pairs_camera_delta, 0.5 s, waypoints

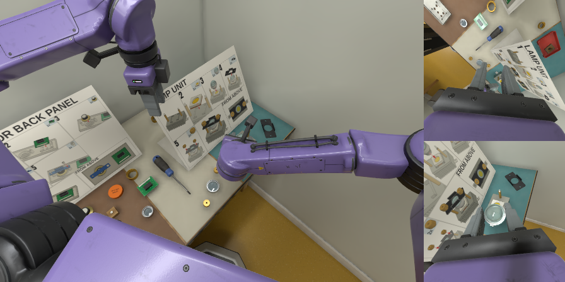R 99 -7 645, 22 -26 94, 96 23 -16, 45. L -135 -89 471, 0 57 82, 5 -82 57, 34. Base. Head 18 56. Camera 674, 0 -56 -83

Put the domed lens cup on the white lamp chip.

R: position x=+17 y=-30 z=+59 rotation rx=+0.3 ry=+15.6 rz=+23.1 grip=-10 | L: position x=+0 y=+0 z=+0 rotation rx=+0.0 ry=+0.1 rz=+0.0 | base forward=+0 left=+0 turn_left=+0.0
